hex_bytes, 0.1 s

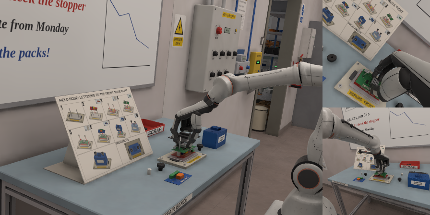R 146 443 1436, 1 100 -3, -88 2 47, 21, tips 23 51 175, 32 94 177, 6 93 174, -14 57 94, -30 56 84. Base. Camera 513, 2 21 98, 99 -10 0

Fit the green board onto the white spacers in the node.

8038047F9800800800F468067A681A80381D8087FD826810800800800800800800800800800
